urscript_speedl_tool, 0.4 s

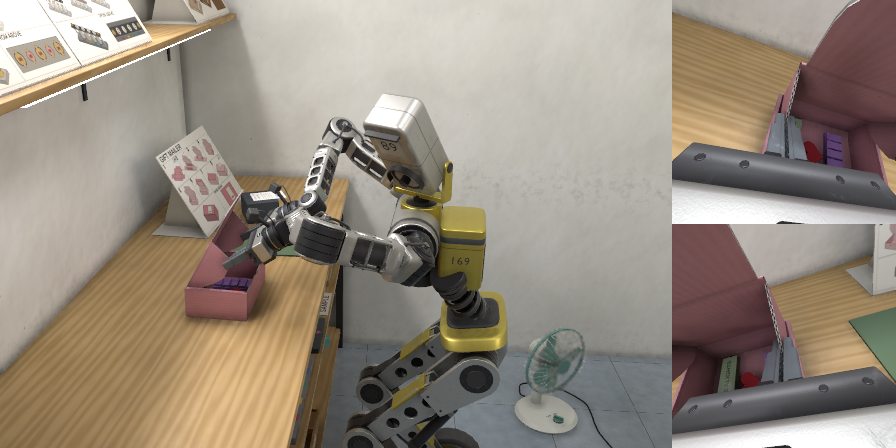R -245 723 1712, -88 46 12, 15 3 99, 2. L -261 712 1507, -84 53 4, 3 -3 100, 2. Base. Camera 863, 0 37 93, 100 0 0

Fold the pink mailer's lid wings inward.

speedl(in_tool([-0.048, -0.012, 0.049, 0.04, 0.53, 0.03]), a=5) # right
rq_move(255) # right
speedl(in_tool([-0.054, -0.006, 0.047, -0.04, 0.53, -0.01]), a=5) # left
rq_move(255) # left
set_base([0.000, 0.000, 0.000])
